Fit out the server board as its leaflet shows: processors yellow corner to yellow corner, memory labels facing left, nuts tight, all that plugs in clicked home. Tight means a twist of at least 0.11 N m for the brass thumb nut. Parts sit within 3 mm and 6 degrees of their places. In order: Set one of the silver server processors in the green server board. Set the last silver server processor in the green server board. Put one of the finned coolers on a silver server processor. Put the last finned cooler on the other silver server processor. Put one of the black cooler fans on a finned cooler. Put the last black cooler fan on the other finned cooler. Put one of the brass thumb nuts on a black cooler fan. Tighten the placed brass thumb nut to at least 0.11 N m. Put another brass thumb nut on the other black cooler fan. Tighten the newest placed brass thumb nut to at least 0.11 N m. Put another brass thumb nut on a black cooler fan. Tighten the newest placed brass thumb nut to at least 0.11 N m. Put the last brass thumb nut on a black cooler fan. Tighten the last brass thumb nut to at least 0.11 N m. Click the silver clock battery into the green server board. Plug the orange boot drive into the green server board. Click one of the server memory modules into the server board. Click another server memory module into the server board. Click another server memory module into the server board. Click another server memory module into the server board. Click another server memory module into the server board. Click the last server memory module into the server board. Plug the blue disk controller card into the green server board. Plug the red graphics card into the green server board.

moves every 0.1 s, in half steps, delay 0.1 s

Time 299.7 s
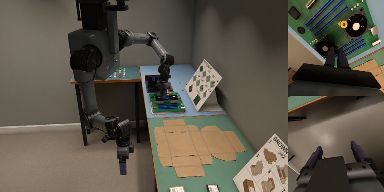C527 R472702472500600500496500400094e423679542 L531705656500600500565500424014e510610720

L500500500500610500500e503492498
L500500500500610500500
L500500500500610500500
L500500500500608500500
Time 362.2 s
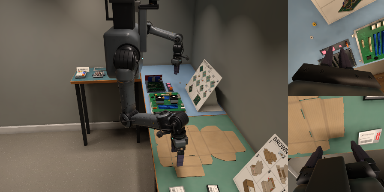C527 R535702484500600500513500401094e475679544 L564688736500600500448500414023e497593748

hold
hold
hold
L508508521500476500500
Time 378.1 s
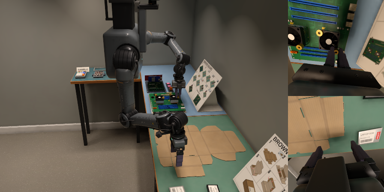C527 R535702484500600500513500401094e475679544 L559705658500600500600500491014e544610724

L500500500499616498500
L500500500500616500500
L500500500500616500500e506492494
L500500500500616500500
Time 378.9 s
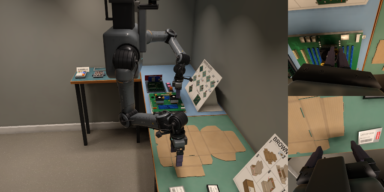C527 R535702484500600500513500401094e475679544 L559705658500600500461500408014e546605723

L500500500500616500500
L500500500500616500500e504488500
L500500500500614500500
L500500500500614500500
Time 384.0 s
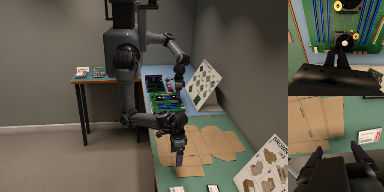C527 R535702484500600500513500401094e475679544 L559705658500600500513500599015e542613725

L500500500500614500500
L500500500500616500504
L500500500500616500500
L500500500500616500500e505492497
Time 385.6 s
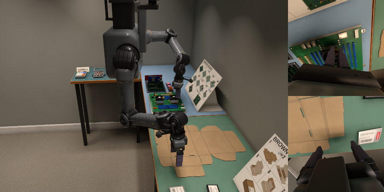C527 R535702484500600500513500401094e475679544 L559705658500600500451500413014e546606723

L500500500500616500500e507486496
L500500500500618500500
L500500500500618500500
L500500500500616500500
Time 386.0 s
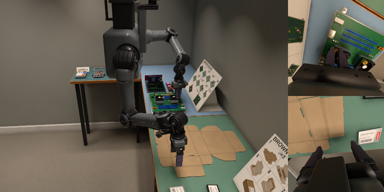C527 R535702484500600500513500401094e475679544 L559706658500600500401500483014e547603722

L500498500500616500500e505486497
L500498500500616500500
L500498500500616500500
L500498500500608500510
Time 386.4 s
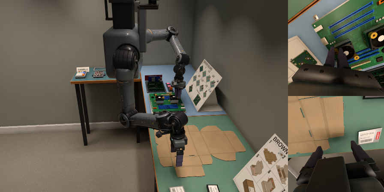C527 R535702484500600500513500401094e475679544 L559706658500600500424500565014e548601721

L500498500500566500509
L500498500500524500500
Le504490495
hold
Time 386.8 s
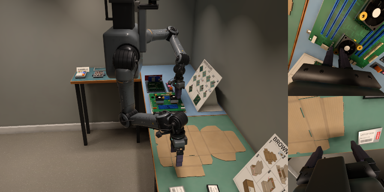C527 R535702484500600500513500401094e475679544 L559705658500600500457500590023e548600721

hold
hold
hold
L500500500500450500500
L500500500500402500500
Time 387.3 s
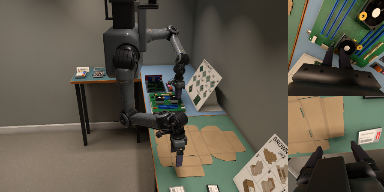C527 R535702484500600500513500401094e474679544 L559705658500600500456500590023e549599721

L500502500500386500500
L500502500500384500500
L500500500500384500500e497510502
L500500500500384500500
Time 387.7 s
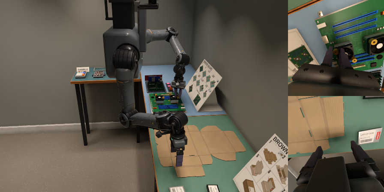C527 R535702484500600500513500401094e474679544 L559706658500600500405500530023e548602722

L500500500500384500500
L500500500500386500500e497506502
L500500500500386500500
L502500499500384500500
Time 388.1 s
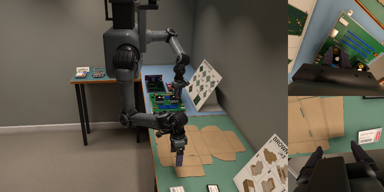C527 R535702484500600500513500401094e475679544 L559706658500600500416500446023e547604722

L500500500500384500500
L500500500500384500500e497506502
L500500500500384500500
L500500500500384500500
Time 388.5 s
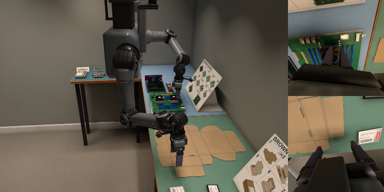C527 R535702484500600500513500401094e475679544 L559706658500600500489500401023e546606723

L498500501500384500500
L500500500500386500500e499506498
L500500500500386500500
L502500499500384500500
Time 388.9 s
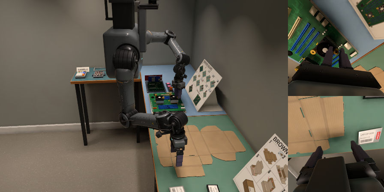C527 R535702484500600500513500401094e475679544 L559706658500600500570500428023e544608724

L500502500500384500500e499506498
L500502500500384500500
L500500500500384500500
L500500500500384500500
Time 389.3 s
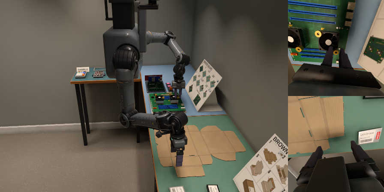C527 R535702484500600500513500401094e475679544 L559706658500600500600500508023e544610724

L500500500500384500500e498504501
L500500500498384501500
L500500500498384501500
L498500501500394500486
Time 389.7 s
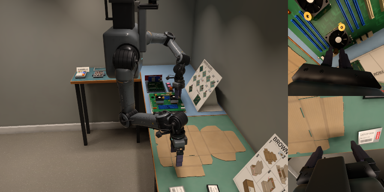C527 R535702484500600500513500401094e475679544 L559706658500600500556500583023e543612724

L500500500500434500500
hold
hold
L500500500500500500500
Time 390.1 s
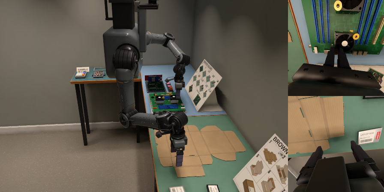C527 R535702484500600500513500401094e475679544 L559706658500600500508500600015e542613725

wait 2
L500500500500550500500e505492497
L500500500500598500500
L500500500500614500500
L500500500500616500500
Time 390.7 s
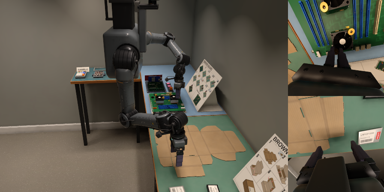C527 R535702484500600500513500401094e475679544 L559706658500600500543500590014e543612724

L500500500500616500500e507488496
L500500500502616499500
L500500500502616499500
L500500500500616500500
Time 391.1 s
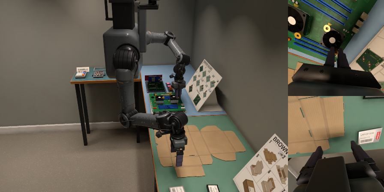C527 R535702484500600500513500401094e475679544 L559706658500600500597500524014e544610724

L500500500500618500500e505488497
L500500500500616500500
L500500500500616500500
L500500500500616500500
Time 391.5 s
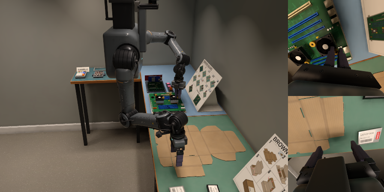C527 R535702484500600500513500401094e475679544 L559706658500600500580500440014e545608724

L500500500500618500500e506486499
L500498500500616500500
L500498500500616500500
L500498500500618500500
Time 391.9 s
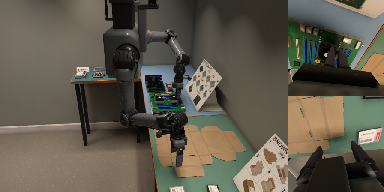C527 R535702484500600500513500401094e475679544 L559706658500600500505500400014e546606723

L500498500500618500500
L500498500500616500500e505488497
L500498500500616500500
L500498500500618500500
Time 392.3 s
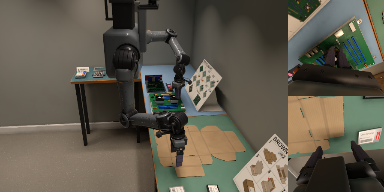C527 R535702484500600500513500401094e475679544 L559706658500600500426500433014e546605723

L500498500500618500500e505486497
L500498500500616500500
L500498500500616500500
L500498500500618500500
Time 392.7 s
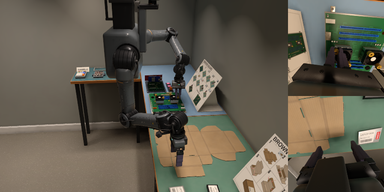C527 R535702484500600500513500401094e475679544 L559706658500600500401500515014e547603722

L500498500500618500500e508482493
L500498500500608500510
L500498500500568500509
hold
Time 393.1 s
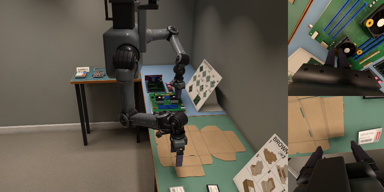C527 R535702484500600500513500401094e475679544 L559706658500600500447500585014e549600721

hold
hold
L500500500
hold
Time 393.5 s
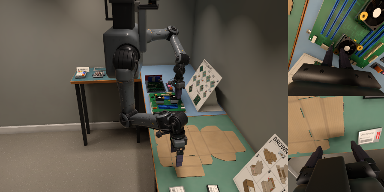C527 R535702484500600500513500401094e475679544 L559706658500600500456500590023e549600721

hold
L500500500500452500500
L500500500500402500500
L500500500500386500500
L500500500500384500500
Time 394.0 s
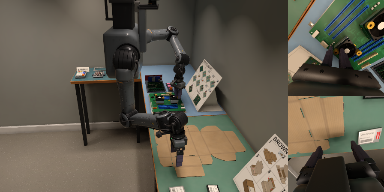C527 R535702484500600500513500401094e475679544 L559706658500600500427500568023e548601721

L500500500500384500500e498506501
L500500500500384500500
L500500500500386500500
L500500500500386500500
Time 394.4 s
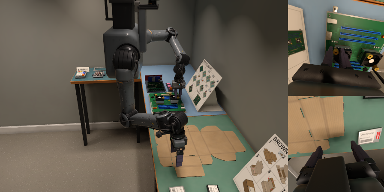C527 R535702484500600500513500401094e475679544 L559706658500600500401500487023e547603722

L500500500500384500500e497508502
L500500500500384500500
L500500500500384500500
L500500500500384500500e497508502
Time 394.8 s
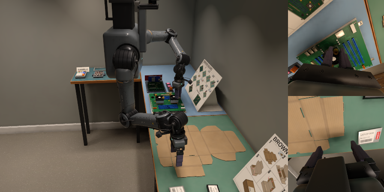C527 R535702484500600500513500401094e475679544 L559706658500600500447500415023e546605723

L500500500500384500500
L500500500500384500500
L500500500500384500500e497506502
L500500500500386500500
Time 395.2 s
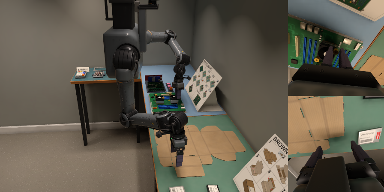C527 R535702484500600500513500401094e475679544 L559706658500600500533500405023e545608723

L500500500500386500500
L500500500500384500500e499506498
L500500500500384500500
L500500500500384500500
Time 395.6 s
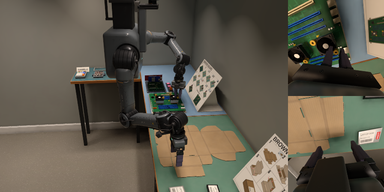C527 R535702484500600500513500401094e475679544 L559706658500600500594500465023e544609724

L500500500500384500500
L500500500500384500500e498504501
L500500500500384500500
L500500500500384500500
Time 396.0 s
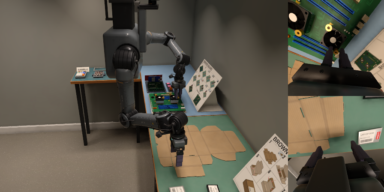C527 R535702484500600500513500401094e475679544 L559706658500600500586500551023e543611724

L500500500500386500500
L500500500500394500486e498504501
L500500500500432500500
hold
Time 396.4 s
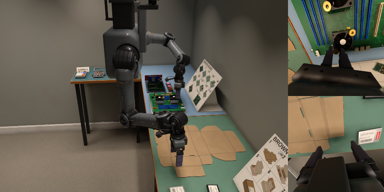C527 R535702484500600500513500401094e475679544 L559706658500600500519500598023e543613724

hold
hold
hold
hold
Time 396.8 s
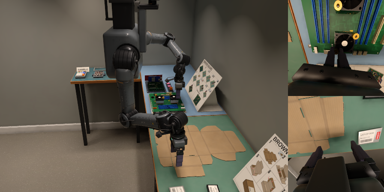C527 R535702484500600500513500401094e475679544 L559706658500600500508500600014e543613724

L500500500500500500494
hold
hold
L500500500500548500500
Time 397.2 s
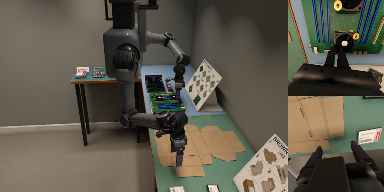C527 R535702484500600500513500401094e475679544 L559706658500600500508500600014e543613724

L500500500500598500500
L500500500500614500500
L500500500500616500500e504488500
L500500500500618500500
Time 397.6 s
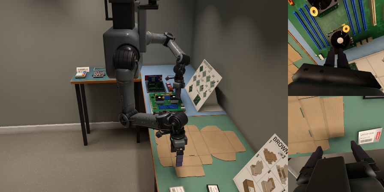C527 R535702484500600500513500401094e475679544 L559706658500600500561500579014e543612724

L500500500500618500500
L500500500500618500500
L500500500500618500500e507488496
L500500500500616500500
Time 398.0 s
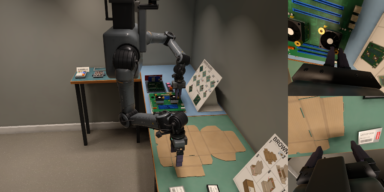C527 R535702484500600500513500401094e475679544 L559706658500600500600500502014e544610724

L500500500500616500500
L500500500499618498500
L500500500499618498500e503488501
L500500500500618500500
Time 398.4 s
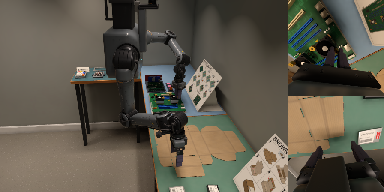C527 R535702484500600500513500401094e475679544 L559706658500600500565500424015e545609724

L500498500500616500500
L500498500500616500500
L502498499500618500500e506486499
L502500499500618500500
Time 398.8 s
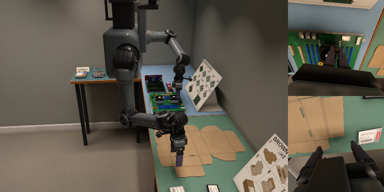C527 R535702484500600500513500401094e475679544 L559706658500600500483500401015e545607723

L502500499500618500500
L500500500500618500500
L498500501500618500500e504486500
L498500501500618500500
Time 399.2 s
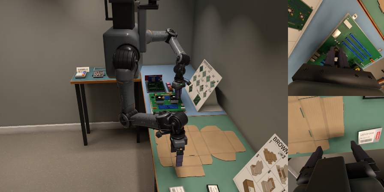C527 R535702484500600500513500401094e475679544 L559706658500600500413500451015e547605722

L500500500500618500500
L500500500500616500500e506488494
L500498500500616500500
L500498500500618500500
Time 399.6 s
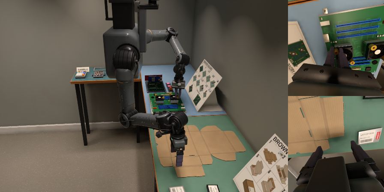C527 R535702484500600500513500401094e475679544 L559706658500600500407500536015e548602722

L500500500500610500510
L500500500500568500509
hold
hold
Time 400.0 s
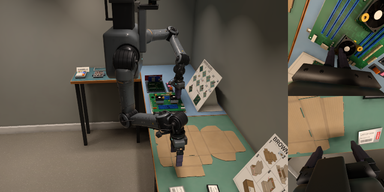C527 R535702484500600500513500401094e475679544 L559706658500600500456500590014e548601721

hold
hold
hold
hold
L501466502e498476504
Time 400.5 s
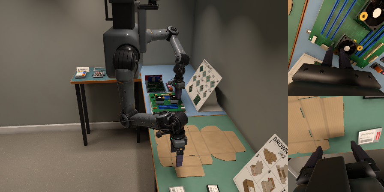C527 R535702484500600500513500401094e475679544 L559706658500600500456500590023e548601721

L501436509500494500500
L499448542500468500500
L497478574500440500503
L498502592500428500500
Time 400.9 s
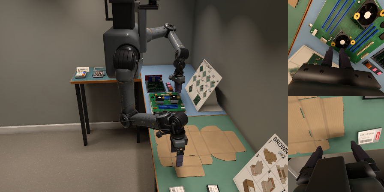C527 R535702484500600500513500401094e475679544 L559696664500600500442500581023e544595726

L503516596500424500500
L504520597500424500500
L506522596500424500500
L508522597500424500500
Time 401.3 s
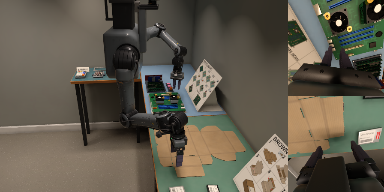C527 R535702484500600500513500401094e475679544 L559699685500600500407500536026e526597739

L511520598500424500500
L513520597500424500500
L514522596500424500503
L517522597500424500500
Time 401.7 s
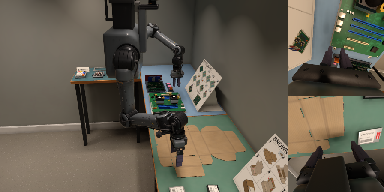C527 R535702484500600500513500401094e475679544 L562704707500600500403500477026e512598745

L520520597500424500504
L522520596502424499500
L522522596502424499505
L526522596500426500500
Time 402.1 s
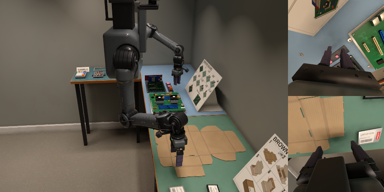C527 R535702484500600500513500401094e475679544 L566709728500600500432500427031e507599746

L528520595500426500500e525500495
L530520594502426499500e532500491
L531520593502428499500
L530520591500430500503
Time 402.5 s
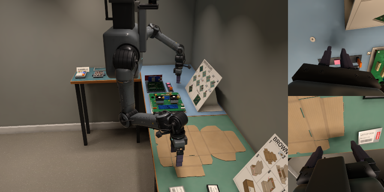C527 R535702484500600500513500401094e475679544 L572714750500600500483500401031e512599745

L532518586500434500500
L528514567502446499500
L518510547502462499500
L508506525502482499500
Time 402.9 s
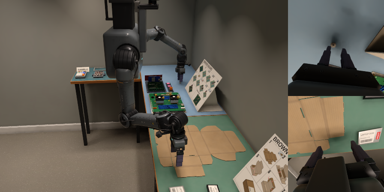C527 R535702484500600500513500401094e475679544 L578717766500600500528500404034e522603740

hold
hold
L500500500500500500500
hold
hold
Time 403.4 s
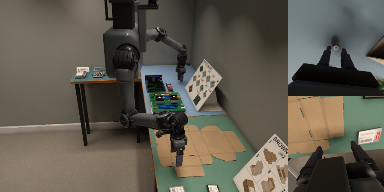C527 R535702484500600500513500401094e475679544 L579718768500600500533500406034e524605739

L502514499
L502528499
L501530497
L500524500
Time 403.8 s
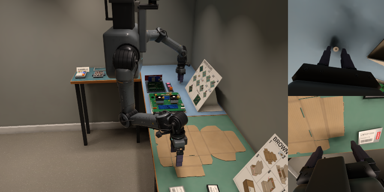C527 R535702484500600500513500401094e475679544 L579721768500600500533500406034e526607738

L500514500
hold
L500500500500500500480
hold
